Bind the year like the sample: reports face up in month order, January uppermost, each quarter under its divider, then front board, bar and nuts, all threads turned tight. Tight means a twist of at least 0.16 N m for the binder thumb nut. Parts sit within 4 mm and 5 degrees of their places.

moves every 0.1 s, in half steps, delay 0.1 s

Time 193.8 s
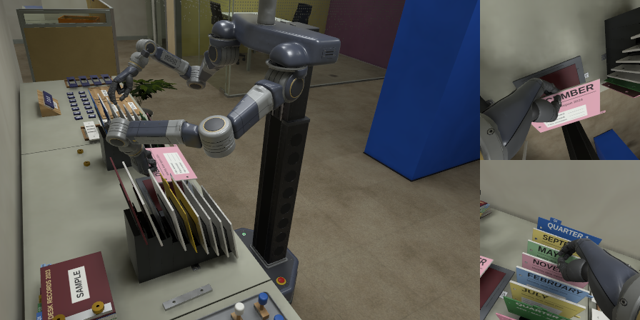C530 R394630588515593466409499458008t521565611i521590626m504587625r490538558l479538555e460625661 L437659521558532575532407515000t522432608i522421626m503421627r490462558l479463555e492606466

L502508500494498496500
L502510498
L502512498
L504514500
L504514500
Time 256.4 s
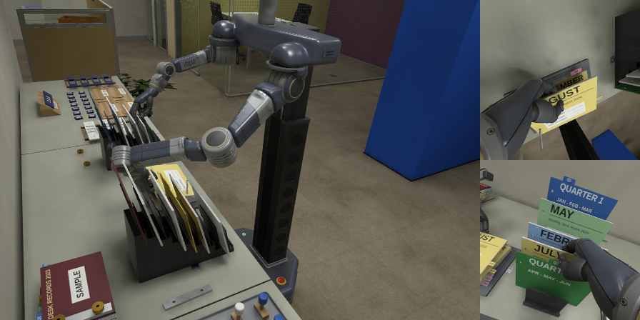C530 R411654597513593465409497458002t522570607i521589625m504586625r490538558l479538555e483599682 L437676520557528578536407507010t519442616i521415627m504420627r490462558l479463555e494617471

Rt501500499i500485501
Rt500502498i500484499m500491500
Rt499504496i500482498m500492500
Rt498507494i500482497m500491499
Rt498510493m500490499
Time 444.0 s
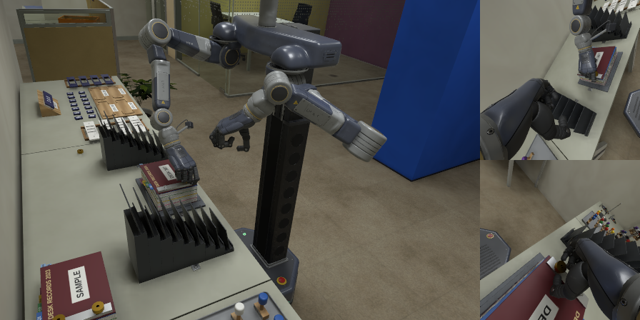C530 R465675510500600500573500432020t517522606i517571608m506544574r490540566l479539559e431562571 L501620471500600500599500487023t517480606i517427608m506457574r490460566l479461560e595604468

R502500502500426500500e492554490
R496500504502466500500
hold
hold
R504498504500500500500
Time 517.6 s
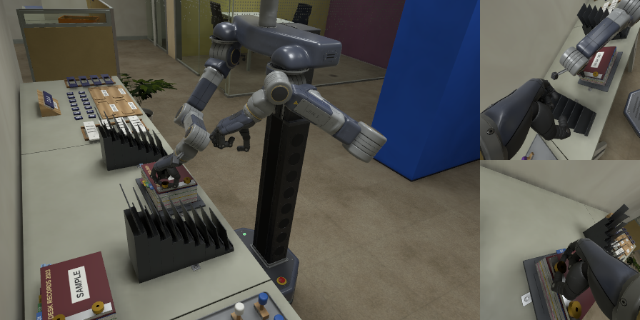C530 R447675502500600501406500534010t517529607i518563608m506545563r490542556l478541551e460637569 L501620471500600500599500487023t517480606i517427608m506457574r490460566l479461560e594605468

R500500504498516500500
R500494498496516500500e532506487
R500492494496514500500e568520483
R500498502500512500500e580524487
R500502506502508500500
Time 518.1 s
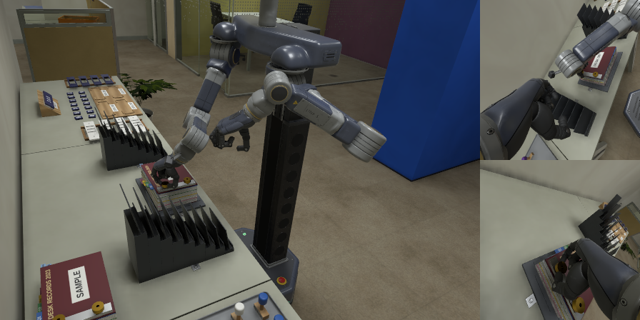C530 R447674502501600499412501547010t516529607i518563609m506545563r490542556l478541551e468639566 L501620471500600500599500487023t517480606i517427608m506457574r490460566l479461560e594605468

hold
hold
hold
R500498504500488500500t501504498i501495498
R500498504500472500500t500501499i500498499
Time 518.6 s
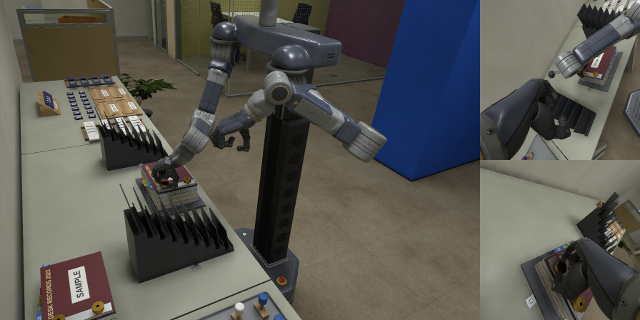C530 R447675502500600500412500548010t517529607i518563608m506545563r490542556l478541551e474640565 L501620471500600500599500487023t517480606i517427608m506457574r490460566l479461560e594605468

R498500504500448500500t500499500i500501500
R498500502500424500500t499497500i500502500
R500500504498404500500t499496501i500503500
R500500504498394500500t498495501i499505500m500500501r500500501
R500500502500390500500t498494500i499506500m500499505r500498503l500499504
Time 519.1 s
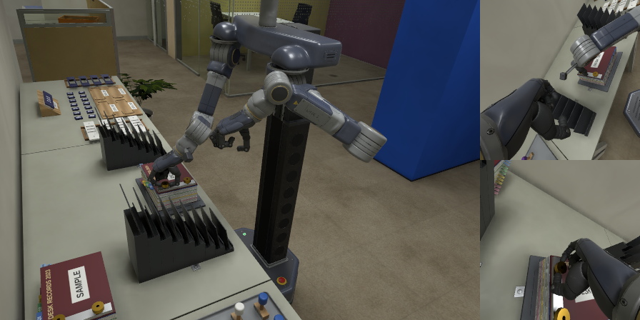C530 R447675502500600500401500484015t517525607i517566608m506545563r490542556l478541551e472648579 L501620471500600500599500487023t517480606i517427608m506457574r490460566l479461560e594605468

R502498500500390500500t499498499i499504499m500498507r500498506l500499503
R502498500498390500500t501500499i500502499m500498507r500499504l501497504
R502498500498390498500m500500506l501499504
R500498502498390498500m500501504r500500502l501499504
R498498500498390500500m500501503
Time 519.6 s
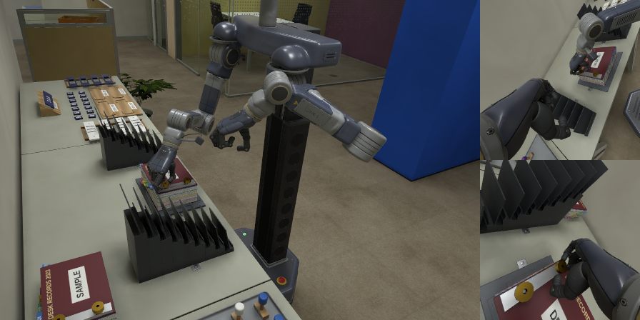C530 R447675502500600501464501407019t517522607i517571608m506543572r490541561l479539557e471654596 L501620471500600500599500487023t517480606i517427608m506457574r490460566l479461560e595605468

R500500500498390500500r500500502l500500502
R502498502500390498500r500500502
R502498502500390498500r500500502
R502498502500390498500r500500502
R502498502500390498500
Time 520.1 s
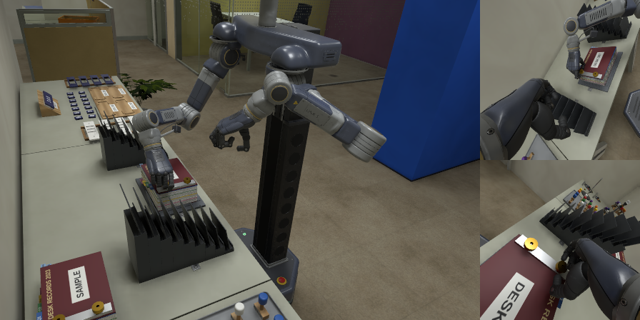C530 R447675502499600500554501416020t517522607i517571608m506544574r490540564l479539559e456645590 L501620471500600500599500487023t517480606i517427608m506457574r490460566l479461560e595605468

R502496502500398498500
R502494502500436498500
R502496502
R500498504498496500500
hold
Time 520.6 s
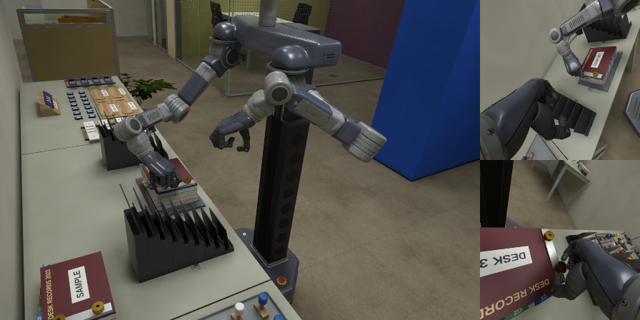C530 R447674501500600500596500470020t517523607i517571608m506544574r490541566l479539559e446632576 L501620471500600500599500487023t517480606i517427608m506457574r490460566l479461560e595605468

hold
R502500502500506500500t500504500i500496500
R502500500500510500500t500505500i500495500
R502500502500510500500
R500498504500514500500i500495500
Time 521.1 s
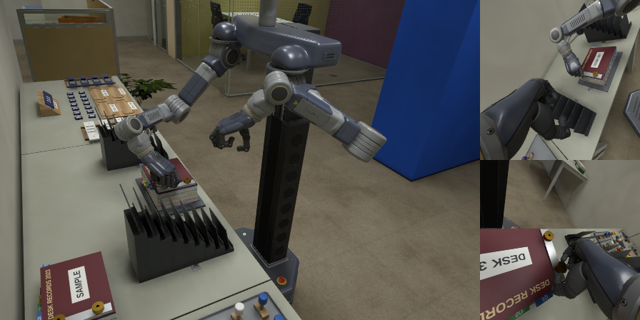C530 R447675501500600500594500466014t517526607i517567608m506544574r490541566l479539559e447633577 L501620471500600500599500487023t517480606i517427608m506457574r490460566l479461560e595605468

R500498504500520500500t500502500i500495500
R500500502500528500500i501495500
R500500502500542500500t500498499i500499499
R500500504500560500500t501501498i501497498m500500499r500500499l500500499
R500502504500582502500t501505498i501495498m500500497r500500497l501500497
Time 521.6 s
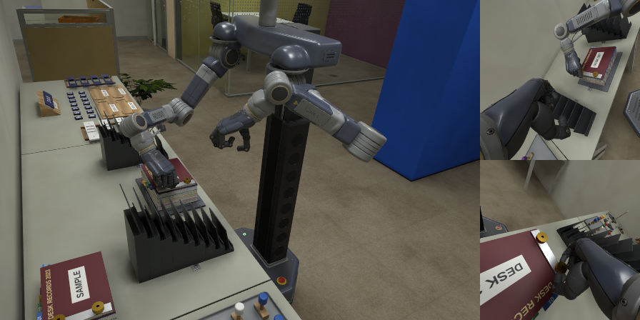C530 R447675501500600500580500441012t517527606i518564608m506544574r490541566l479539559e449638582 L501620471500600500599500487023t517480606i517427608m506457574r490460566l479461560e595605468

R498500502500600502500i501495498
R498500502500608500500i500496499m500500497r500500497
R498500502500610500500m500500497r500500497l501500497
R498500504500610500500i500495498m500500497
R498502504500610500500t500504498m500500497r500500497
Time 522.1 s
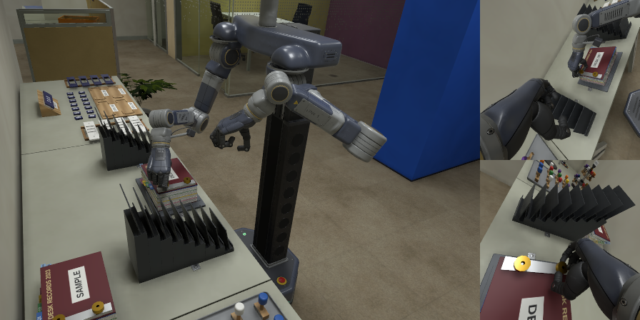C530 R447675502500600500497500400009t518529606i518564607m506544569r490540561l479539555e465651595 L501620471500600500599500487023t517480606i517427608m506457574r490460566l479461560e595605468

R498502504500608500500i501494497m500500497r500501497l500500498
R498502504502606502500m500500497
R498502506502608502500m500500497r500501498l500501498
R498500506500610502500
R498500506500612500500i501494498m500501498r499501498l500501499
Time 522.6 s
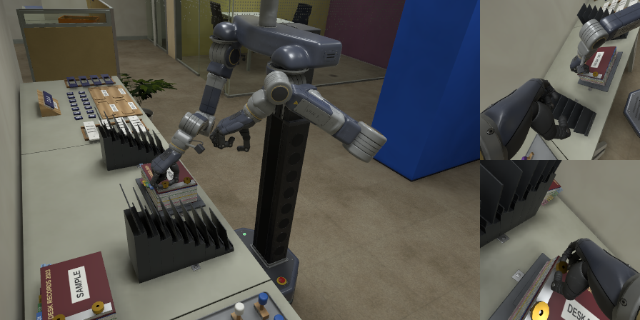C530 R447675502500600500414500450009t518530606i518564607m507544565r491541558l479540552e472653590 L501620471500600500599500487023t517480606i517427608m506457574r490460566l479461560e594605468

R500500506500612500500
R500500506500610500500
R500500506500606500500r500501499l500501499
R502500506502568500500
R502500506502526500500
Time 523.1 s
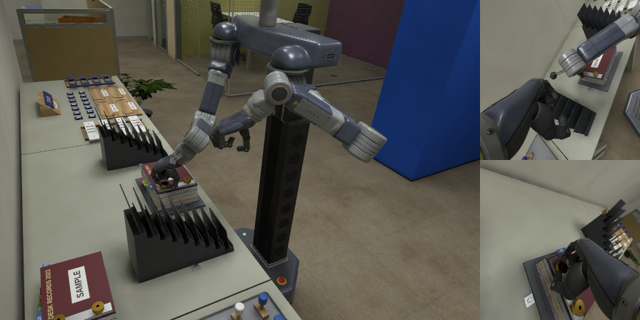C530 R447675502500600500408500539009t518530606i518564607m506545563r490542556l479541551e475643567 L501620471500600500599500487023t517480606i517427608m506457574r490460566l479461560e594605468

hold
hold
R502498504500500500500
hold
hold
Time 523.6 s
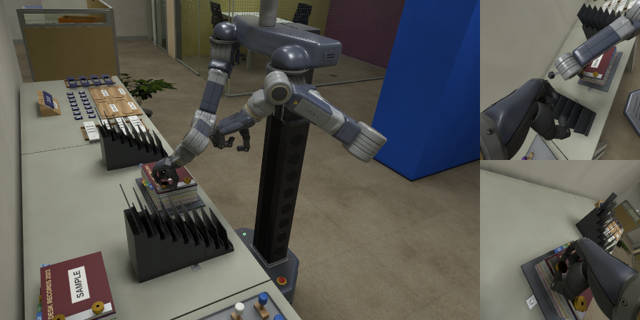C530 R447675502499600501413499550009t519530606i518564607m506545563r490543556l478541551e475640564 L501620471500600500599500487023t517480606i517427608m506457574r490460566l479461560e595605468

hold
R500500504498486498500t498502499
R500502506498470498500t499501499i500497499
R500502506500446498500t500499500i500501500
R500502506500422498500t500498500i500502500
R498502504500402498500t499497500i500503500
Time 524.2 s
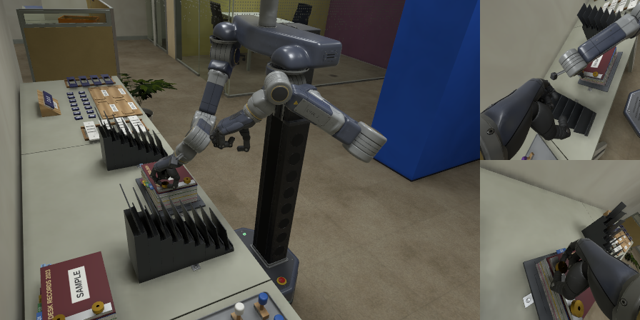C530 R447675502499600501405499530010t519529606i518565607m506545563r490543556l478541551e474644569 L501620471500600500599500487023t517480606i517427608m506457574r490460566l479461560e595605468

R498502504498392498500t499496500i500504500
R500500502498388498500t498495501i499505500m500499504r500498502l500499502
R502498500498388500500t498496500m500500506r500498506l500498505
R502498498498392500500t499498500m500500506r500500505
R500498498498394500500m500500506r500499503
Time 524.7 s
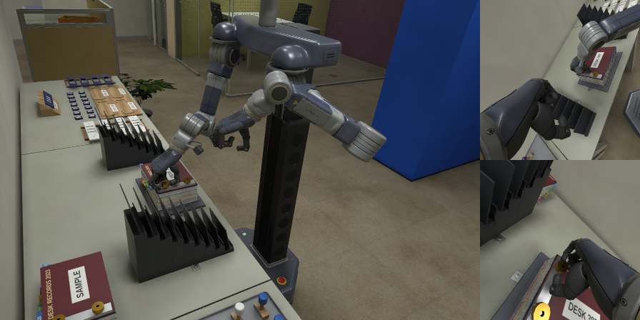C530 R447675502500600501422501437019t517523607i517570607m506544567r490541558l478540553e473653591 L501620471500600500599500487023t517480606i517427608m506457574r490460566l479461560e594605468

R500498500498392500500m500499505r500500502l501500502
R500496500496390498500r500500502
R498496500496390498500m500500502r500500502l501500502
R498496500498390498500r500500502l500500502
R500496500500390498500r500500502
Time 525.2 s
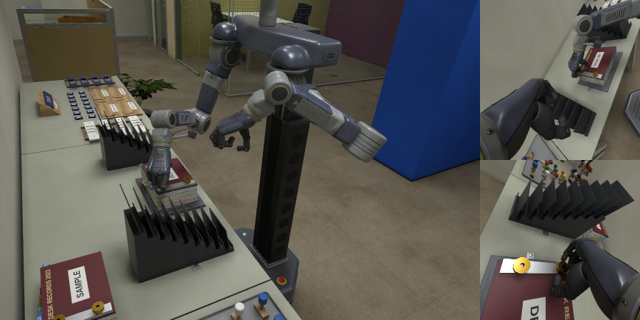C530 R447675502499600501502501400019t517522606i517571607m506543573r490541563l479539557e465651594 L501620471500600500599500487023t517480606i517427608m506457574r490460566l479461560e595605468

R502496502498390498500r500500502l500500502
R502498502498390498500
R502496502500396498500r500499501
R502494502500432498500
hold
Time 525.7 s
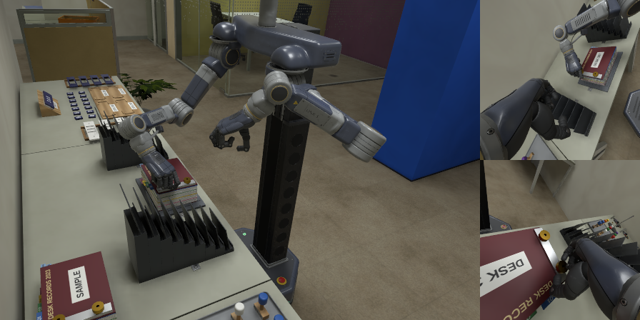C530 R447675501500600501591501460020t517522606i517571607m506544574r490541565l479539559e448635578 L501620471500600500599500487023t517480606i517427608m506457574r490460566l479461560e595605468

R500500504498496500500
hold
R500498502
hold
hold
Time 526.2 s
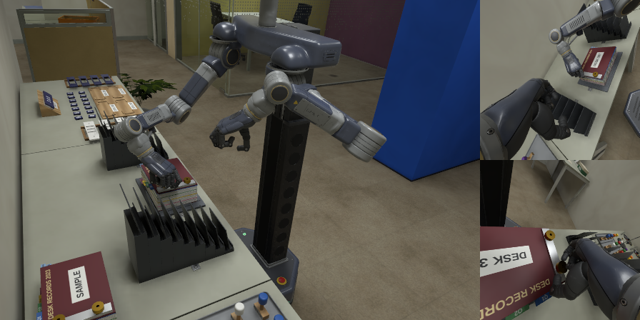C530 R447675501500600500595500470020t517522606i517571607m506544574r490540566l479539560e447633576 L501620471500600500599500487023t517480606i517427608m506457574r490460566l479461560e595605468

hold
R502498502
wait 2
R502500502500504500500t500503500i500497500
R500500502500508500500t500505500i500495500
R500498502500512500500
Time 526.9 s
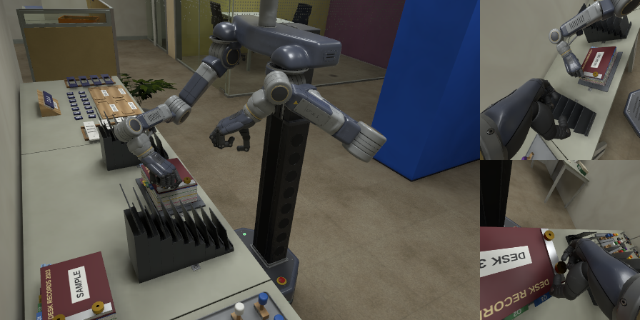C530 R447675501500600500595500469019t517523606i517571607m506544574r490540566l479539560e448633576 L501620471500600500599500487023t517480606i517427608m506457574r490460566l479461560e595605468

R500498502500514500500t500503500i500495500
R500500504500520500500t500498500i501495500
R502500504500528500500t500497500i501495500
R502498502500542500500t500500499i500499499
R498500504500558502500t500504499i500497498m500500497r500501498l500500498e519536544
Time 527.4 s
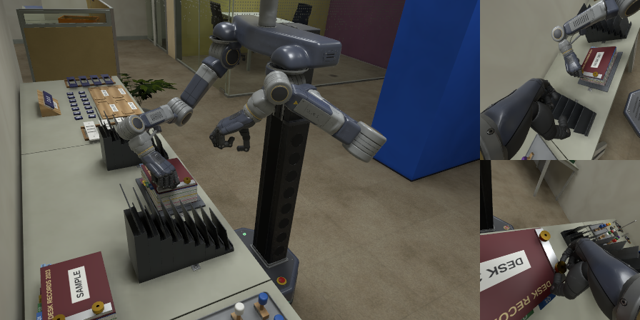C530 R447675501500600500588500453014t517525606i518564608m507544574r490540566l479539560e449637580 L501620471500600500599500487023t517480606i517427608m506457574r490460566l479461560e595605468

R498500504500582502500t500507498i500496497r500500497l501500497
R500500504500600500500i501495498m500500497r500500497
R500498504500608500500m500500497r500500497l501501497
R500498504500610500500t501506498i501493498m500500497r500500497
R502498504500610500500m500500497r500500497l500500498
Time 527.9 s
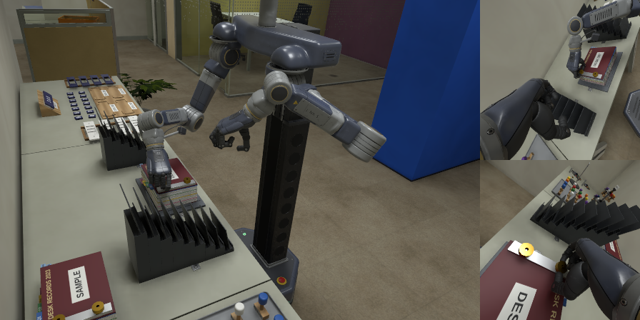C530 R447675501500600501528501404009t517529606i518563607m507544570r490540562l479539556e461649593 L501620471500600500599500487023t517480606i517427608m506457574r490460566l479461560e595605468

R502500502500608500500m500500497r500500497l500500498
R502500502500606502500i501492497m500500497l500500498
R502500502500606502500m500500497r500501497l500501498
R502500502502608502500
R502500502502608500500t501505498m500501498l500501498
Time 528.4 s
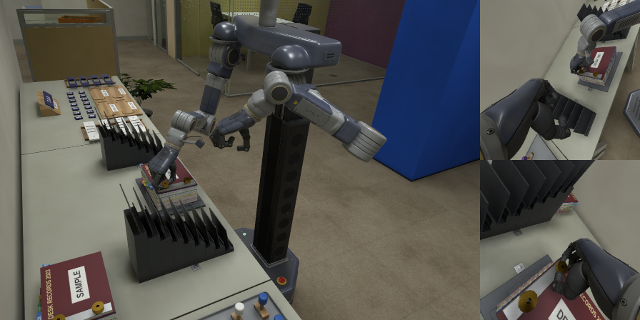C530 R447675502501600500432500426009t517530606i518563607m507544565r490540558l479540553e473654594 L501620471500600500599500487023t517480606i517427608m506457574r490460566l479461560e594605468

R502500502502610500500m500501498r499501499
R502498502502610500500
R502498502502610502500
R502498502502606500500r500502499l500501500
R502498502502570500500
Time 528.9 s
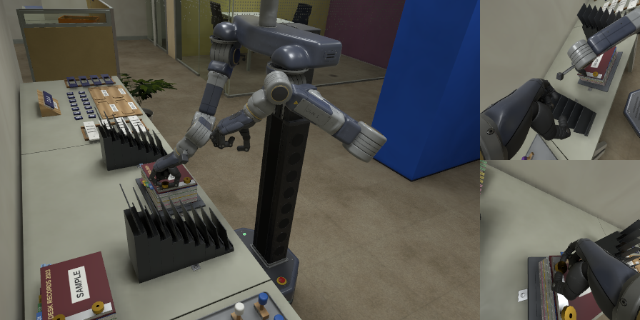C530 R447675502500600499402500520009t517529606i518563607m507545563r490542556l478541551e474646573 L501620471500600500599500487023t517480606i517427608m506457574r490460566l479461560e594605468

R502498502
R502498502502504498500
hold
Rt501504498i501494498
R500498502502490498500t500502499i500498499
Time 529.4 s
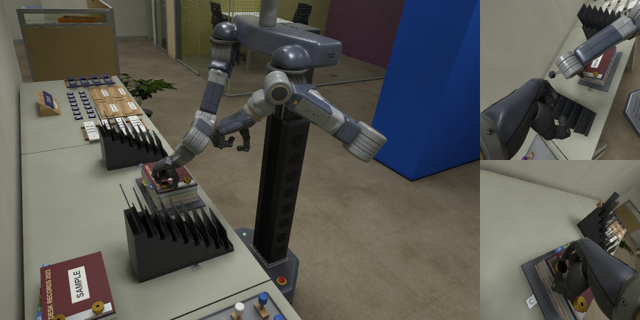C530 R447675502500600499413500549009t517529607i518563608m507545563r490543556l478542551e476641565 L501620471500600500599500487023t517480606i517427608m506457574r490460566l479461560e594605468

R500498502502476500500t500499500i500501500
R500500502500450500500t500498500i500502500
R498500502500426498500t500496500i500502500
R500500504500408498500t499495500i500503499e483538578
R500500504500396500500t499493501i499506499m500499505r500499502l500500502
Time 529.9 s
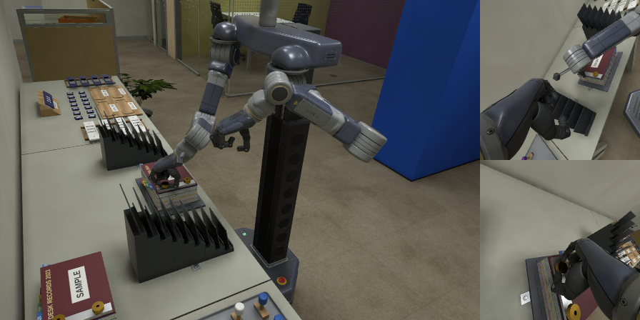C530 R447675502500600500401500515013t517527607i517566608m507545563r490543556l478542551e474646573 L501620471500600500599500487023t517480606i517427608m506457574r490460566l479461560e594605468

R502500502500390500500t499495500i499505500m500498507r500498506l501498505
R502500502498390500500t500499499m500498508r500498504l501497505
R502498502498392500500m500500506r500497504l501498505
R500498500500394500500m500501504r500498504l500500503
R498500500500394500500l500500502
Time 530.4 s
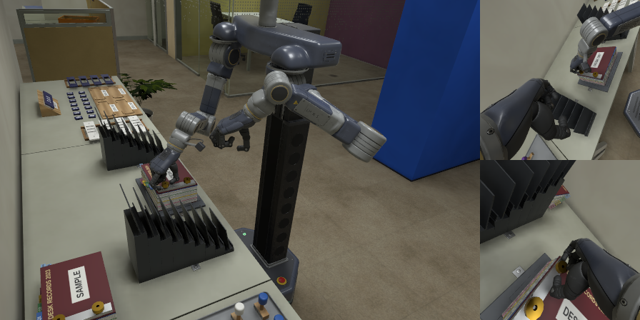C530 R447675502500600501435500424020t516522606i517571608m507543571r490541561l479539556e473654594 L501620471500600500599500487023t517480606i517427608m506457574r490460566l479461560e594605468

R498500500498392498500m500500502l500500502
R500500502498390498500r500501502
R500498502500390498500
R500498502500390498500
R502498502500390498500
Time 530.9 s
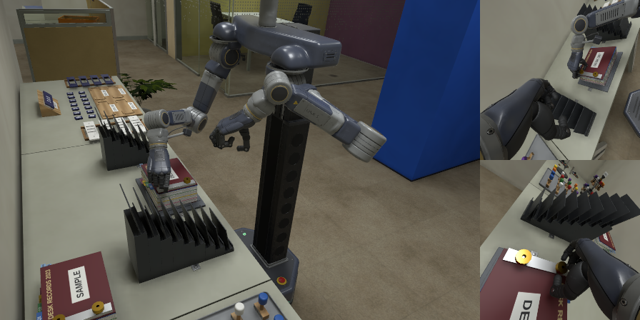C530 R447675501499600500531501405020t516522606i517571608m507543574r490540565l478539559e461649593 L501620471500600500599500487023t517480606i517427608m506457574r490460566l479461560e595605468

R504498502500390500500
R502496502500392500500
R500496502500428498500
R502496502498472498500
R502498504
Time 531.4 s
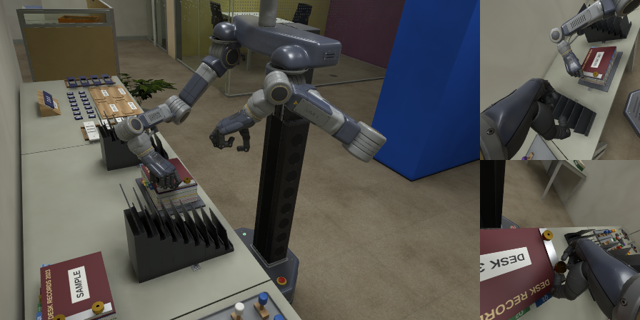C530 R447675501500600500595500468020t516522606i517571608m507543574r490540566l478540559e447633576 L501620471500600500599500487023t517480606i517427608m506457574r490460566l479461560e595605468

R500498506500500500500
hold
Rt500502501i500497500
R500500500500504500500t501505500i501495500
R500500502500508500500i501495500
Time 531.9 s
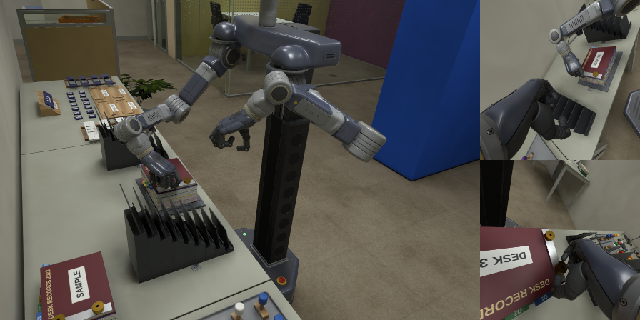C530 R447675501500600500596500470019t516522606i517571608m507543574r490540566l478540559e447632576 L501620471500600500599500487023t517480606i517427608m506457574r490460566l479461560e595605468

R502500504500510500500i501495500
R502498504500512500500t500502500i500495500
R500498502500518500500i500495500
R500500502500526502500t500502500i500500499
R500500502500540502500t500500499i500498498
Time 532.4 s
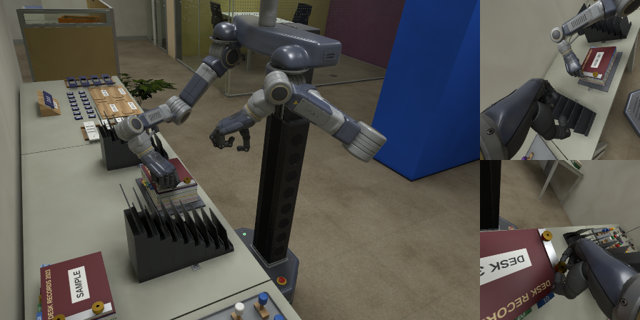C530 R447675501500600500592500462011t517527606i517564608m507543574r490540566l478539559e448635578 L501620471500600500599500487023t517480606i517427608m506457574r490460566l479461560e595605468

R498500502500556500500t501503499i501495498m500500498r500500498l501500498
R500500504500578500500t501505498i501493497m500500497r500500497e533546555
R500500504500596500500m500500497l501500497
R500500506500606500500t501506498i501492498m500500497r500500497
R500500506500610500500i501492498m500500497r500500497l500500498
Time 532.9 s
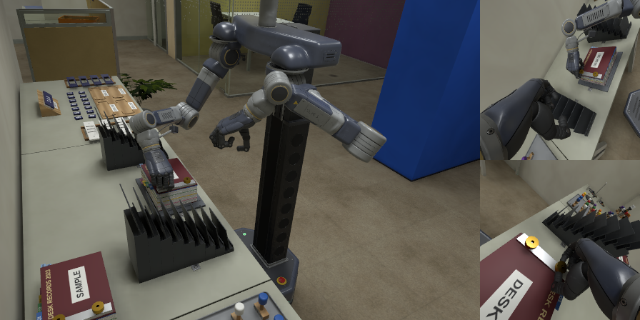C530 R447675501500600501551501414009t517529606i518563607m507543572r490540563l479540557e456646591 L501620471500600500599500487023t517480606i517427608m506457574r490460566l479461560e595605468

R502500504500610502500m500500497l500500498
R502500504500610502500m500500497r500500497l500500498
R502500504500608500500
R502502504502606500500m500500497r500501497l500501498
R502502504502606502500
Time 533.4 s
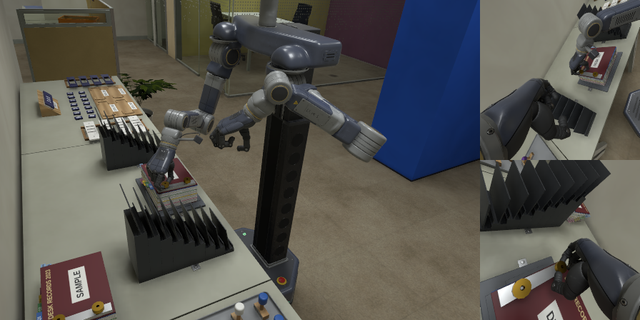C530 R447675502501600500452500412009t517529606i518563608m507543567r490540559l479540554e471654596 L501620471500600500599500487023t517480606i517427608m506457574r490460566l479461560e595605468

R502500504502608502500m500500497l500501498
R502500502502610502500
R502500502502612502500m500501498r499501499l500501498
R502500502500612500500
R502500502500608500500
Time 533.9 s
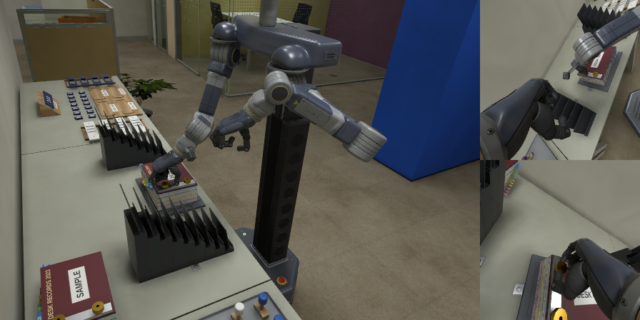C530 R447675502500600500400500496009t518529607i518563608m507544564r490541557l478541552e473648579 L501620471500600500599500487023t517480606i517427608m506457574r490460566l479461560e594605468

R502500502502576500500m500501499r500502499
R502500502502534500500
hold
R500500502500500498500
R500500502i501493497
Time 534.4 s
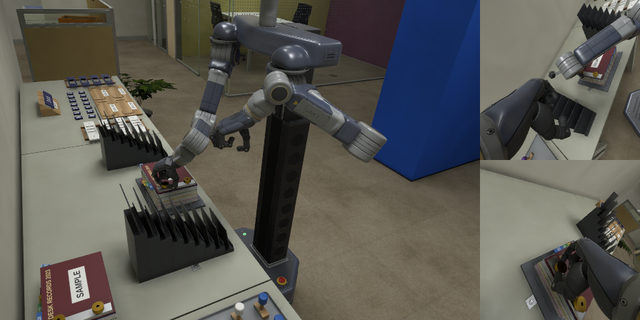C530 R447675502499600500413499550010t517529607i518563608m507545562r490543556l478542551e475641565 L501620471500600500599500487023t517480606i517427608m506457574r490460566l479461560e594605468

R500500502500490498500t500502499i501497499
R500500502500478500500t500499500i500501500
R498500502500456500500t500498500i500501500
R498500502500432500500t499496501i499502500
R500500504500410500500t499496501i499503500e483538576
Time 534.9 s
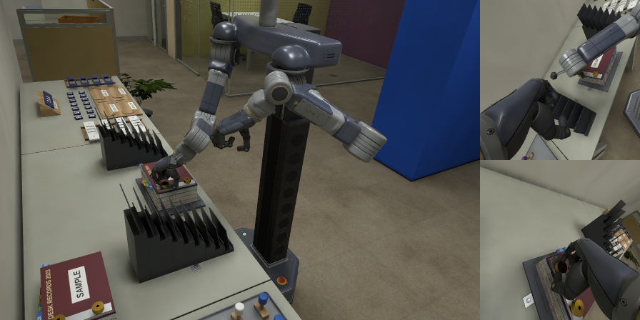C530 R447675502500600500405500533012t518528607i518565609m507545562r490543556l478542551e474644569 L501620471500600500599500487023t517480606i517427608m506457574r490460566l479461560e594605468

R500500504500396498500t499494500i499508499m500499504r500499502l500499501
R502500502500392498500t499494499i499506499m500499506r500498506l501498505
R502498502498392500500t500498499i500503499r500499504l500498504
R502498502498392500500m500500506r500497504l500500505
R500498500498394500500t500502500m500500506r500498504l500499504
